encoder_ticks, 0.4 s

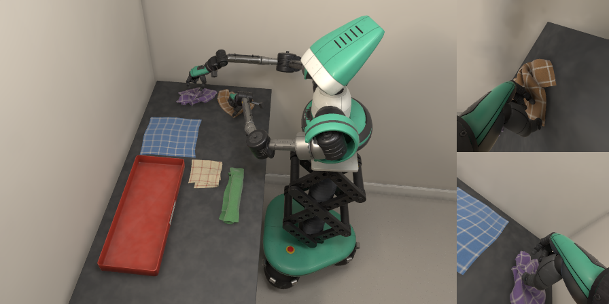R joints 55 49 -40 86 45 -60 25, 651 -314 972, 17 1 -98, 98 1 17, 28, tips 15 17 124, 15 76 126, 6 43 75, -10 40 65, -21 39 59. L joints 69 -10 -86 68 50 -48 -12, 445 -278 865, 35 0 -94, -4 100 -1, 20, tips 14 -23 124, 15 -70 125, 7 -44 74, -10 -40 66, -22 -39 59. Torso joints 276. Base. Camera 272 1253 2229, 9 -67 -74, -99 -13 0
2671,2609,1592,3031,2562,1365,2329,28,15,17,124,15,76,126,6,43,75,-10,40,65,-21,39,59,2835,1932,1073,2820,2621,1505,1911,20,14,-23,124,15,-70,125,7,-44,74,-10,-40,66,-22,-39,59,276,0,0,2048

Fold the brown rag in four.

2671,2609,1592,3030,2562,1365,2328,28,15,17,124,15,76,126,6,43,75,-10,40,66,-21,39,60,2833,1933,1072,2818,2621,1507,1909,1,16,-36,122,16,-59,123,7,-44,71,-10,-40,63,-21,-39,56,276,0,0,2048
